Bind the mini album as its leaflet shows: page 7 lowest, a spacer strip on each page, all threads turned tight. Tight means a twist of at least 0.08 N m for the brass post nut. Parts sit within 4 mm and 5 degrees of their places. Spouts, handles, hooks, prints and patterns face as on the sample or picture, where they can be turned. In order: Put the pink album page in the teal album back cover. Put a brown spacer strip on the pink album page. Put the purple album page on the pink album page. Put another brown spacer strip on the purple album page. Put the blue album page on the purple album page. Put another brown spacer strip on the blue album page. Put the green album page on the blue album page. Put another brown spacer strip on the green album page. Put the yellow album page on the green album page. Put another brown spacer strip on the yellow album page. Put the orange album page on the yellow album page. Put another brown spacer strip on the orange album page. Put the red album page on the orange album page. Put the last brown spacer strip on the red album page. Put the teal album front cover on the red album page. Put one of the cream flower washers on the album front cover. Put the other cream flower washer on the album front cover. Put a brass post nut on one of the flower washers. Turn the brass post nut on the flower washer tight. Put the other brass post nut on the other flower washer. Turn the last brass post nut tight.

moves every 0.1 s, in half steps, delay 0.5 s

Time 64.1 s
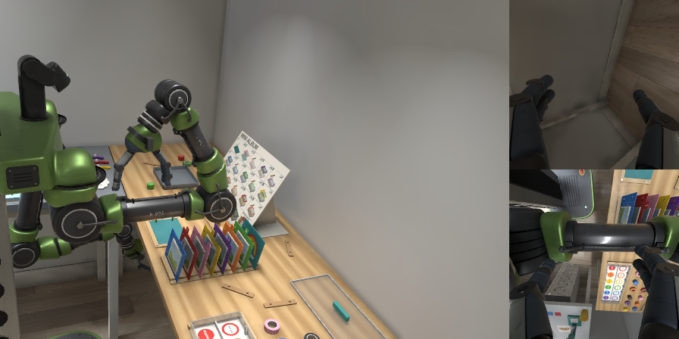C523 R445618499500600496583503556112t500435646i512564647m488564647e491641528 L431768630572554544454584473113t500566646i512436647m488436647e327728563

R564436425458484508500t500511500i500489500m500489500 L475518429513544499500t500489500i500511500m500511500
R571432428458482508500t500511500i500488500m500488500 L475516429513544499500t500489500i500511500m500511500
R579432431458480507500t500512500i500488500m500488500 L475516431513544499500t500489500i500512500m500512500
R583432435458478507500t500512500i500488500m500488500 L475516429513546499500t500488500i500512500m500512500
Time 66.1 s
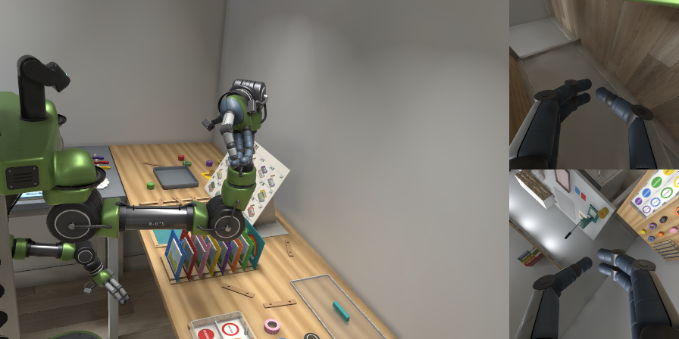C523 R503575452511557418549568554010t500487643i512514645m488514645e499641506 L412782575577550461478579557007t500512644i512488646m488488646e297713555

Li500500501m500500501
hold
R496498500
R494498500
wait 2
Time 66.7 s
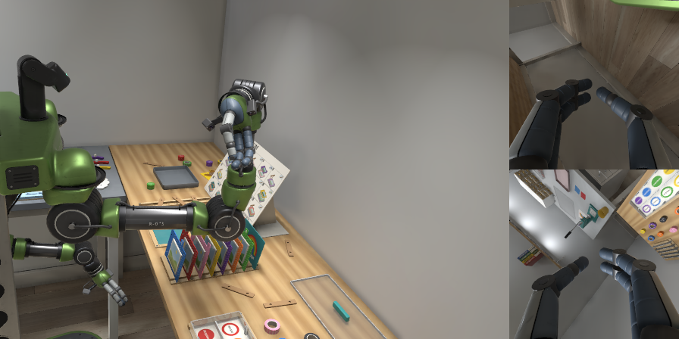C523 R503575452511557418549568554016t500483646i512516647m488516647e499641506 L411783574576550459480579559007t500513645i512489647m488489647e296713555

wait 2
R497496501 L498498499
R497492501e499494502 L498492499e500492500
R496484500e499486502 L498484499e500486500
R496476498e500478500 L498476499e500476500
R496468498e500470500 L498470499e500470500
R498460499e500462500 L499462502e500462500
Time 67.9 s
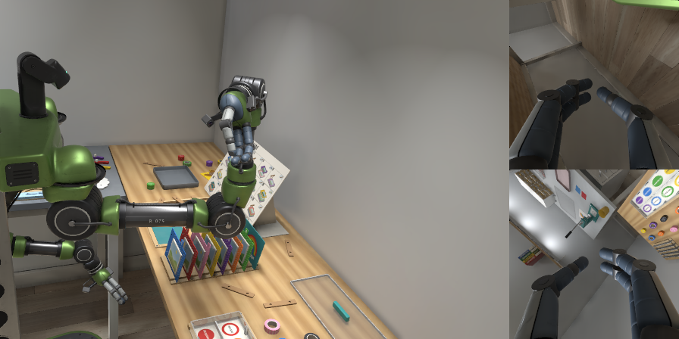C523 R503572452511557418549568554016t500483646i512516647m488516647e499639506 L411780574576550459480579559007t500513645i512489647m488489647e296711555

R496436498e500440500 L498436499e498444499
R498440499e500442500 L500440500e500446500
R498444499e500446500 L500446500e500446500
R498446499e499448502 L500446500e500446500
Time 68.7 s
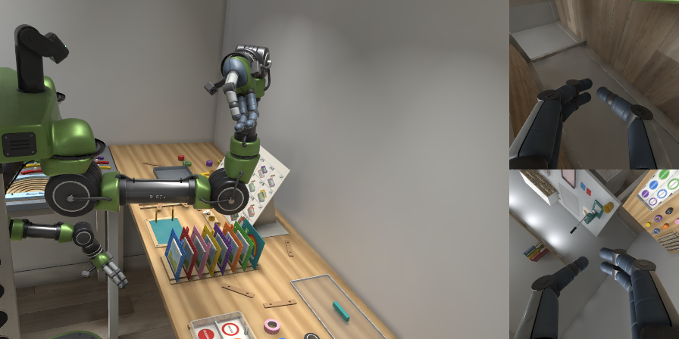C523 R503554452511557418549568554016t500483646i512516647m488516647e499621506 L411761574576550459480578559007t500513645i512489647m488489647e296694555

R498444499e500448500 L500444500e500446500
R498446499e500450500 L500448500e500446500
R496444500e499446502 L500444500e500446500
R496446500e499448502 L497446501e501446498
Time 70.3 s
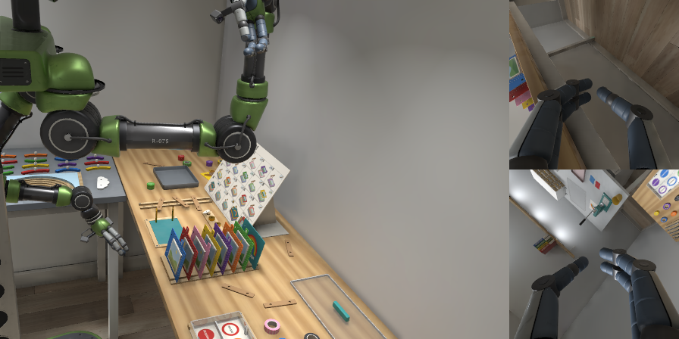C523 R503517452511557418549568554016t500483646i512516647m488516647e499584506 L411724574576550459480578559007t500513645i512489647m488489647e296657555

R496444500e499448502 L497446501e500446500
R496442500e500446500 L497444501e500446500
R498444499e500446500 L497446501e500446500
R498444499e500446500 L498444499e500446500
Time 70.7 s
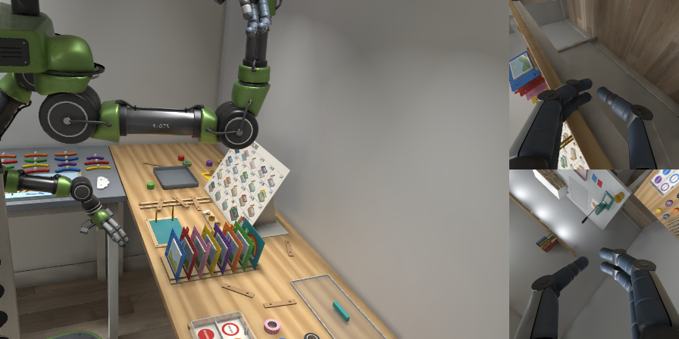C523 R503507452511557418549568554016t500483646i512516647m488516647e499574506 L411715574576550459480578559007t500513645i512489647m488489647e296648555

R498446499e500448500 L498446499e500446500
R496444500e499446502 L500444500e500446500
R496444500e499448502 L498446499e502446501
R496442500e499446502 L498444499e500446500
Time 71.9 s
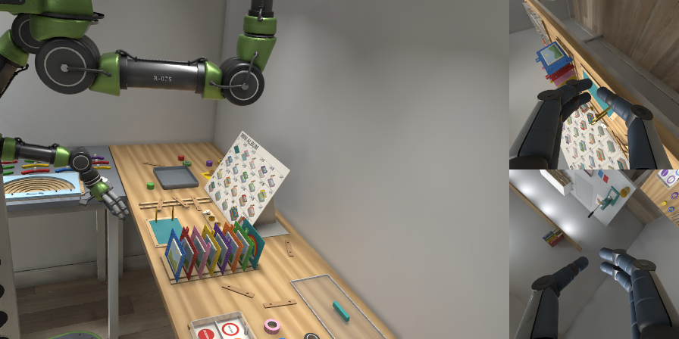C523 R503480452511557418549568554016t500483646i512516647m488516647e499547506 L411688574576550459480579559007t500513645i512489647m488489647e296620555

hold
hold
R496496498 L498496499
R496486498e499488502 L498486499e500488500
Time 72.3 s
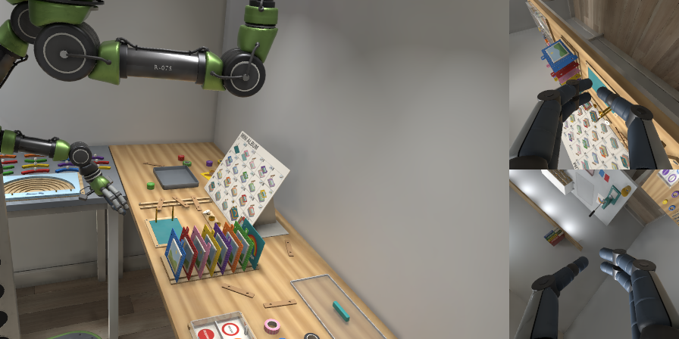C523 R503476452511557418549568554016t500483646i512516647m488516647e499542506 L411683574576550459480578559007t500513645i512489647m488489647e296614555

R496468500e499472502 L498470499e500470500
R496450500e499452502 L497450501e500454500
R496436500e499438502 L497438501e499446497
R496436500e500438500 L497436501e498446499
R496440498e500442500 L498442499e500448500
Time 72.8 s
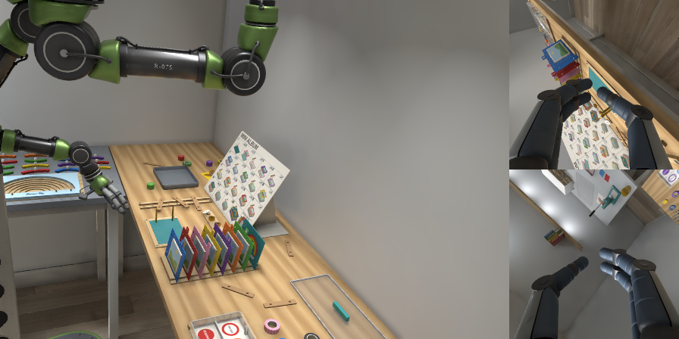C523 R503475452511557418549568554016t500483646i512516647m488516647e499541506 L411683574576550459480579559007t500513645i512489647m488489647e296613555

R496446498e499448502 L498446499e500448500
R498448499e499450502 L498448499e502448501
R497454501e499456502 L500454500e504448502
R496468500 L498470499e504460502
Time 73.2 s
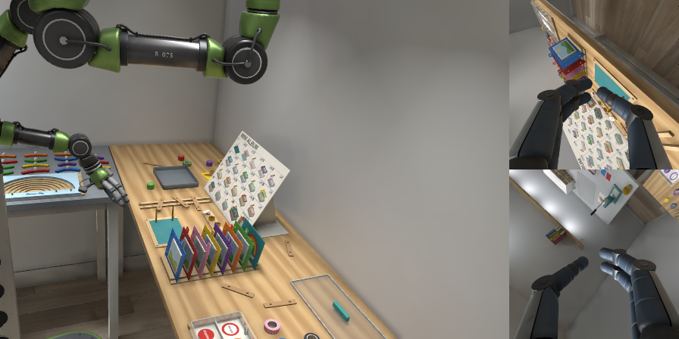C523 R503467452511557418549568554016t500483646i512516647m488516647e499534506 L411674574576550459480578559007t500513645i512489647m488489647e296607555

hold
hold
hold
hold
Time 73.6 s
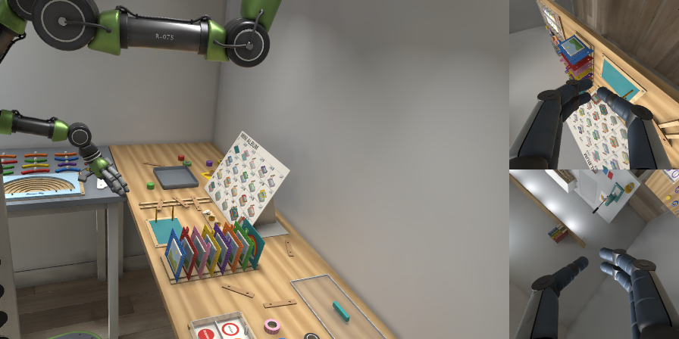C523 R503457452511557418549568554016t500483646i512516647m488516647e499524506 L411665574576550459480578559007t500513645i512489647m488489647e296598555

B504502498
B513506493
B526511486
B537515481
L506502511 B546519477
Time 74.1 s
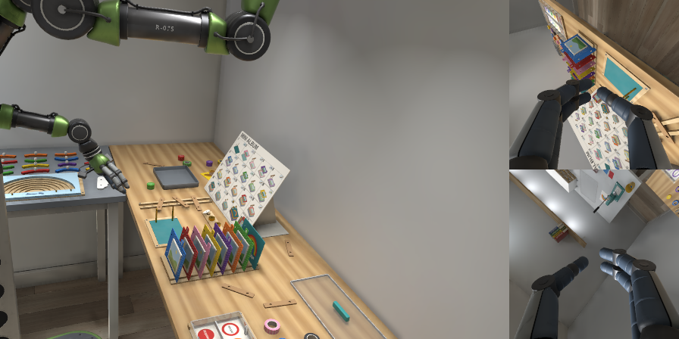C523 R503455452511557418549568554016t500483646i512516647m488516647e499521506 L411663574576550459480579559007t500513645i512489647m488489647e296593555

B551521474
B553522472
B551521473
B547519476
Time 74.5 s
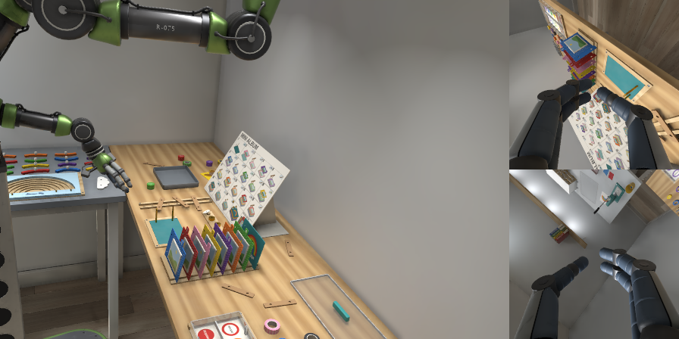C523 R503455452510557419550568554016t500483646i512516647m488516647e502521508 L414662576576550458481578559007t500513645i512489647m488489647e300593561

R488498488 B539515480
B529511484
B516507490
hold
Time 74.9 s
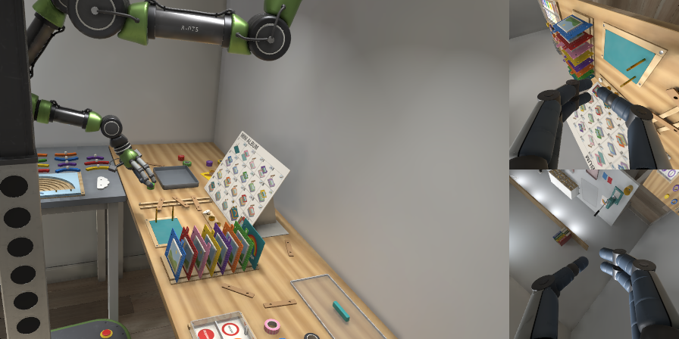C523 R513455463503557418553569549016t500483646i512516647m488516647e513521516 L433663592572550452485579560007t500513645i512489647m488489647e317593583

hold
hold
hold
hold
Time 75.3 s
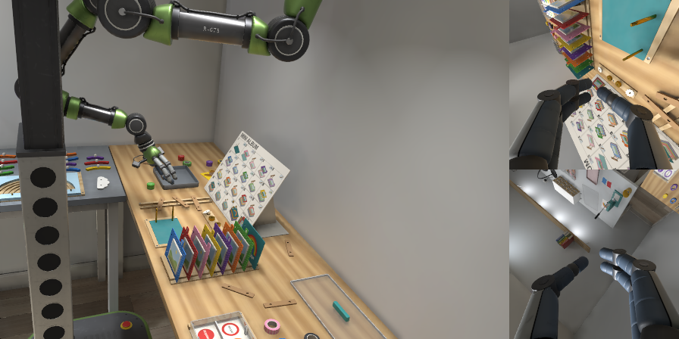C523 R520455469498557418556569546016t500483646i512516647m488516647e524521521 L448663603569550448489579561007t500513645i512489647m488489647e331593601

hold
hold
hold
hold
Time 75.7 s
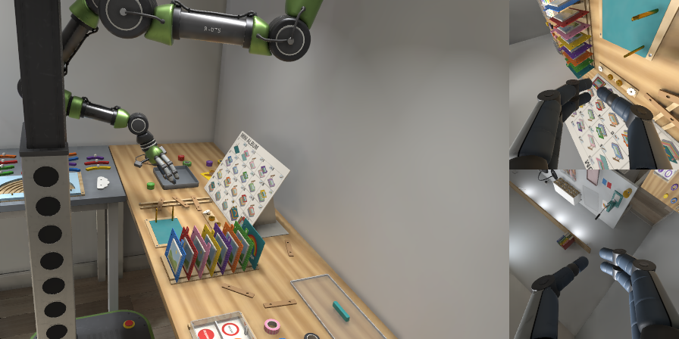C523 R518454467498557418557568546016t500483646i512516647m488516647e524520521 L448662602569550447490578561007t500513645i512489647m488489647e332592603

hold
hold
hold
R513520501493496501500 L503504493502506496500
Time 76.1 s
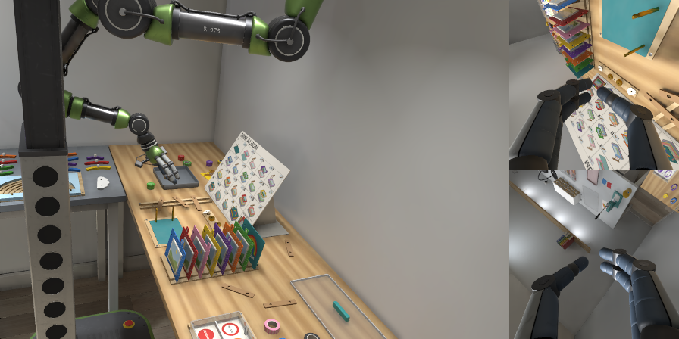C523 R520455468498557418557569546016t500483646i512516647m488516647e524521521 L449662603569550447489579561007t500513645i512489647m488489647e332593603

R528544501487492505500 L509510484506514492500
R545576501477486508500 L515516469511526485500
R554598501472482510500 L521518461515532480500
R559616503468476508500 L523520455516538478500
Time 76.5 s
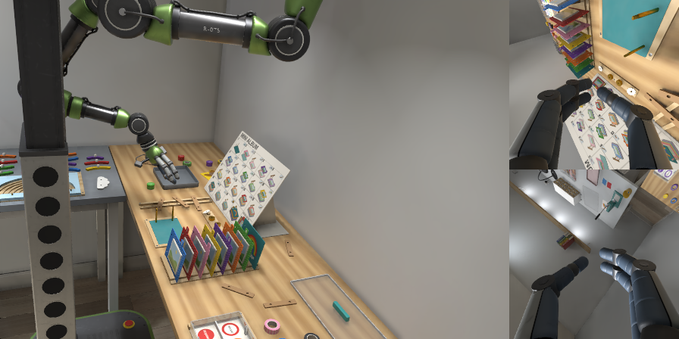C523 R519455468498557418557568546016t500483646i512516647m488516647e524521521 L448662603569550447490578561007t500513645i512489647m488489647e332593603

R558624507466474510500 L524522454516538476500
R554628511466470510500 L524522452516540476500
R548630515468470510500 L523522451516540476500
R544632518469468511500 L523522451516540476500
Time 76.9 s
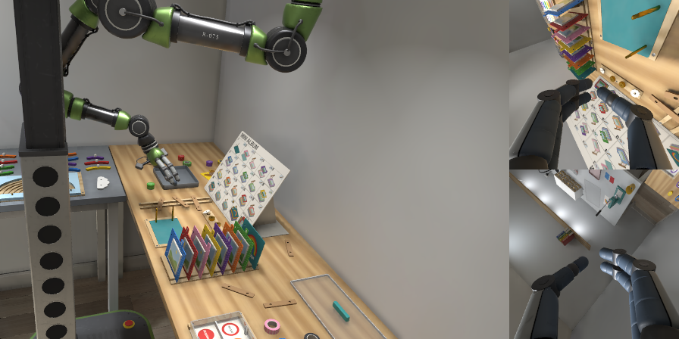C523 R525463468501550413552574543016t500483646i512516647m488516647e522537523 L450664600566548443500576564007t500513645i512489647m488489647e334594607

R542634519471466512500 L523524451516540476500
R539634521473464513500 L524522452518540477500
R536634522473464513500 L524522452518540477500
R535632521474464515500 L526522452516538476500
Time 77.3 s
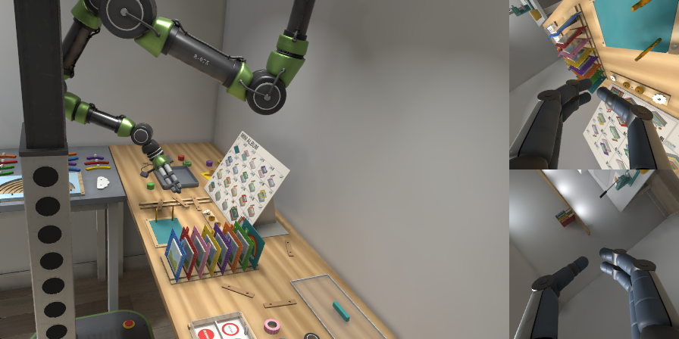C523 R534481468511534407543583535016t500483646i512516647m488516647e513559524 L454667592560546434522570569007t500513645i512489647m488489647e337597613

R534632518474464520500 L526522452516538476500
R533628514476464522500 L526522452516540476500
R532626511477464523500 L524522452518540477500
R533624509478464526500 L525522450516540476500
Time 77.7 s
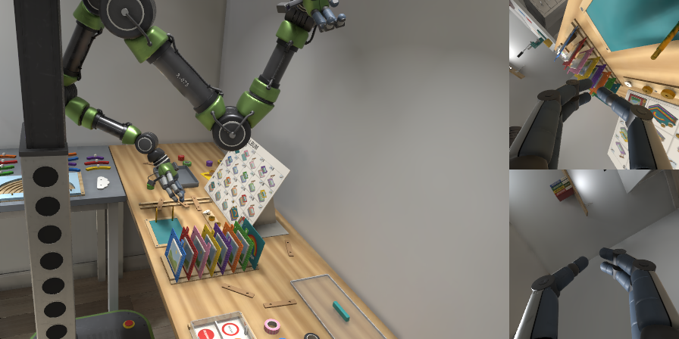C523 R544506472530517406530592526016t500483646i512516647m488516647e487591523 L459672583548546425550556566007t500513645i512489647m488489647e346601618

R532622507481464529500 L526524448516538476500
R531620504482466532500 L526528442515534480500
R527618503482466532500 L527532435513530484500
R526616500484466532500 L524532436509520489500
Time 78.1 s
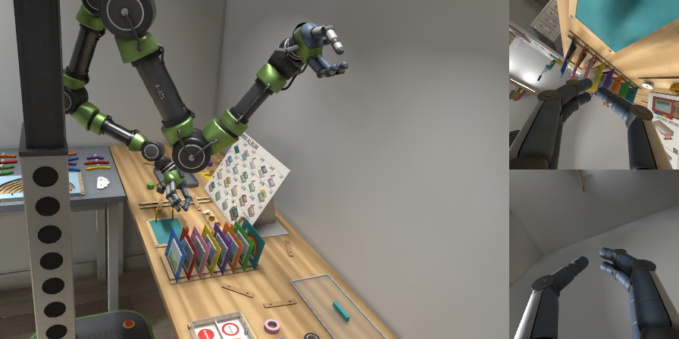C523 R549526475546508411516597517016t500483646i512516647m488516647e469602520 L462676575537547420568544558007t500513645i512489647m488489647e352604620

R522614498484468532500 L518528447
R520612498485468535500 L509518467
R518610499485468535500 L502508484
R513610499487468536500
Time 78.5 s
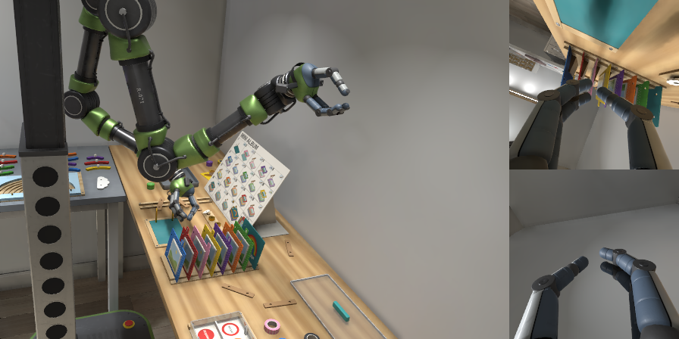C523 R556547477562507422498600507016t500483646i512516647m488516647e449608516 L467680566526551418585529544007t500513645i512489647m488489647e362607620

R511608500488468534500
R506608502488466534500
R503606503488466534500
R498604504488466534500
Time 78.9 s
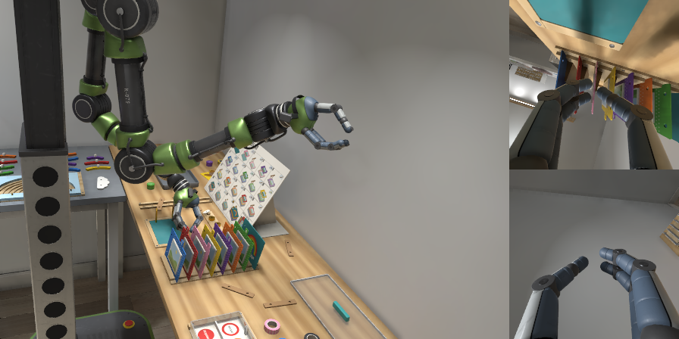C523 R561567477574513434479598495016t500483646i512516647m488516647e436610514 L470685557521553418590523538007t500513645i512489647m488489647e371609620

R496604505490466535500
R490602509491466533500
R486600512491466533500
R481598514491464533500
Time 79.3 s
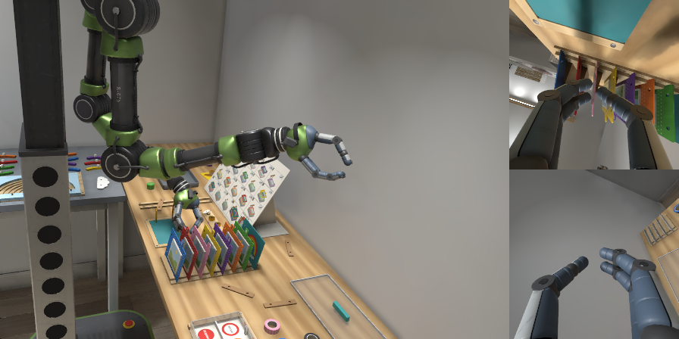C523 R564586477582524448461590482016t500483646i512516647m488516647e429610515 L471685556521553418590523538007t500513645i512489647m488489647e372609620

R478596517491464533500
R474594520492464534500
R472592525492464534500
R467590527492464534500
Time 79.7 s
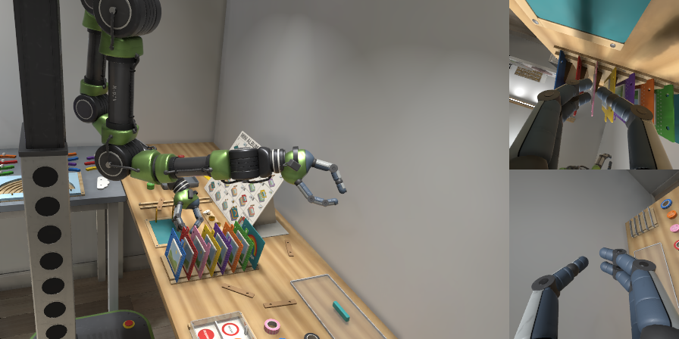C523 R564603478584538462449580467016t500483646i512516647m488516647e425610516 L471685556521553418590523538007t500513645i512489647m488489647e372609620

R464590530492464534500
R461590531494464534500
R456590534494466534500
R453588535496468535500
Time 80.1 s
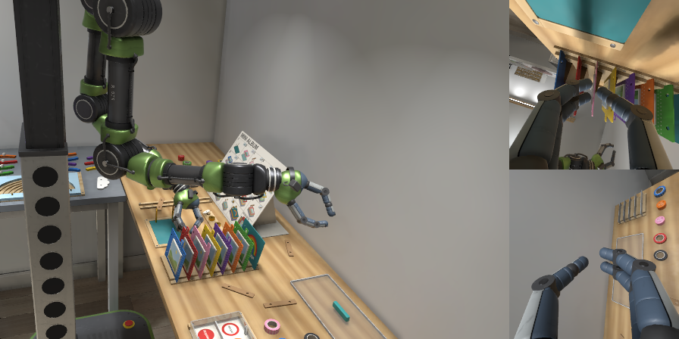C523 R561621482582552477444567452016t500483646i512516647m488516647e425610517 L471685556521553418590523538007t500513645i512489647m488489647e372609620

R448588537495468537500
R445586538495470539500
R441586538495470539500
R437584537494472541500
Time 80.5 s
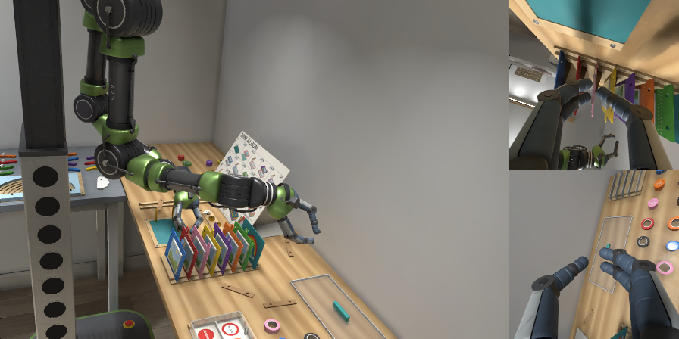C523 R555637487574567491444553437016t500483646i512516647m488516647e426610517 L471685556521553418590523538007t500513645i512489647m488489647e372609620

R435582536494474541500
R432578534493474543500
R428576533493476543500
R425570529491478544500
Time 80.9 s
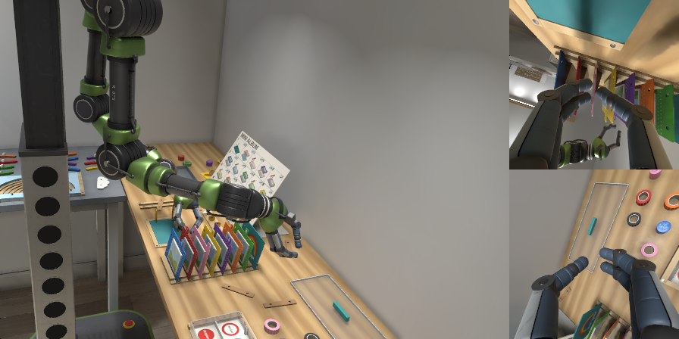C523 R547652493559581501447540425016t500483646i512516647m488516647e427610516 L471685556521553418590523538007t500513645i512489647m488489647e372609620

R424568527489478543500
R426566521489480541500
R430566518489482537500
R450562512493488527500
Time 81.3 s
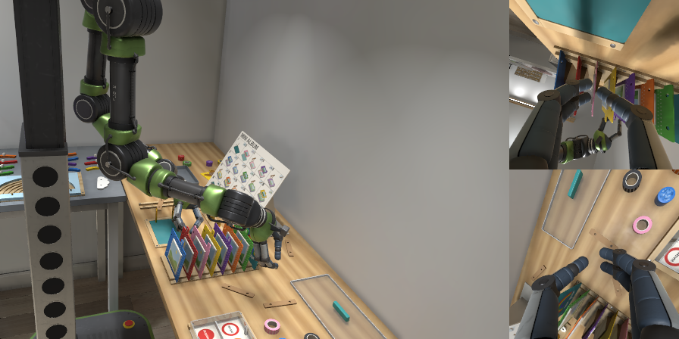C523 R534669501534594506453523415016t500483646i512516647m488516647e428610516 L471685556521553418590523538007t500513645i512489647m488489647e372609620

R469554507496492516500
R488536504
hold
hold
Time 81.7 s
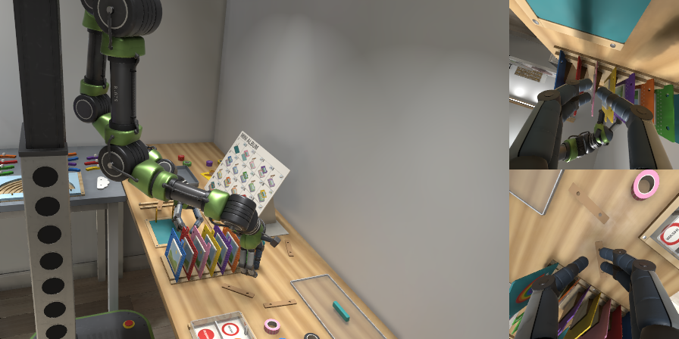C523 R523680505513599503460508409016t500483646i512516647m488516647e429610515 L471685556521553418590523538007t500513645i512489647m488489647e372609620

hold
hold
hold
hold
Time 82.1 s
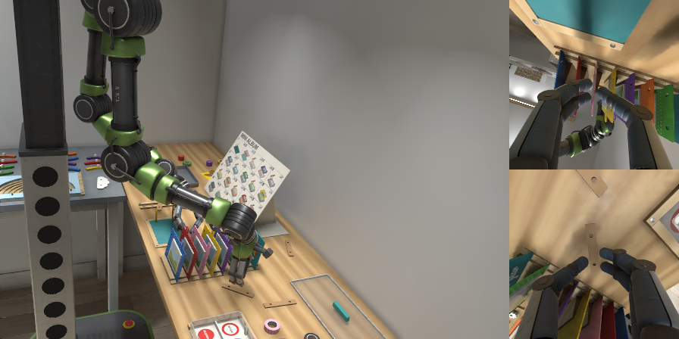C523 R516690506500600501464501407016t500483646i512516647m488516647e430610515 L471685556521553418590523538007t500513645i512489647m488489647e372609620

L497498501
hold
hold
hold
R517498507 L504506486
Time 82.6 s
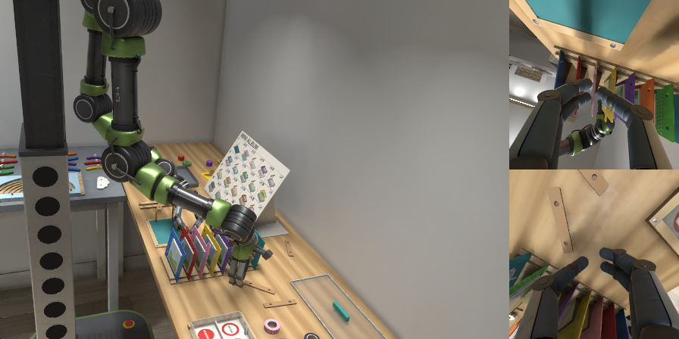C523 R516690506500600501464501407016t500483646i512516647m488516647e430610514 L471685556521553418590523538007t500513645i512489647m488489647e372609620

R535498515497500501500 L509512473
R557498524 L513516464
R569500527498502499500 L512514466
R568506528500502500500 L513510469
R559512525 L509508473t500496500i500505499m500505499
R536522517 L506504481t500495500i500506499m500506499
R518530510 Li500506500m500506500
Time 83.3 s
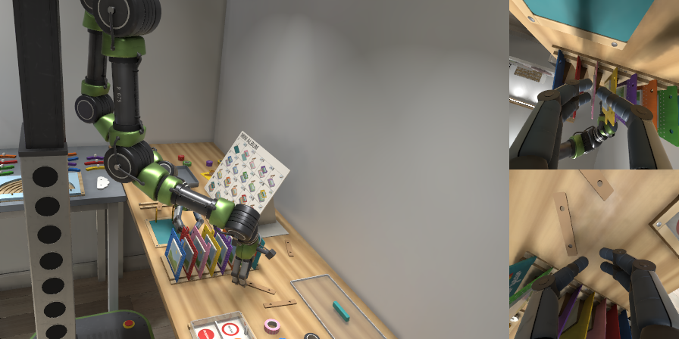C523 R519690508500600500465500407016t500483646i512516647m488516647e432610514 L471686554521553418590523538007t500513645i512489647m488489647e373609620

R503532503 Lt500495500i500502500m500499500
R497528501 Lt500497499i500502499m500502499
R498516499 Lt500493496i500505497m500505497
Lt500491495i500508496m500509496
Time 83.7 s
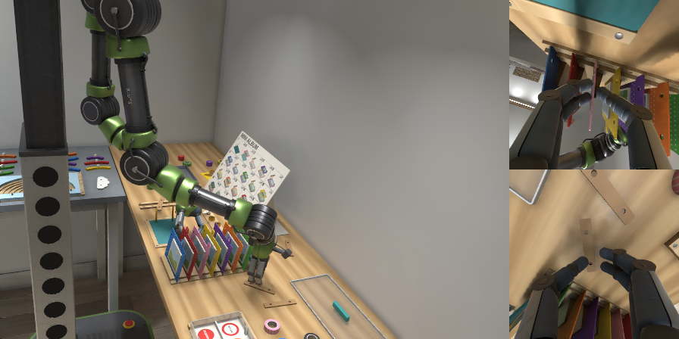C523 R531692512499600499464499407016t500483646i512516647m488516647e443609512 L474688549521553418590523538003t500511645i512491647m488491647e378610618

Lt500491495
Rt500504500i500495500m500495500 Lt500491496i500508497m500509497
Rt500505500i500494500m500494500 Lm500508497
Rt500505500i500494500m500494500
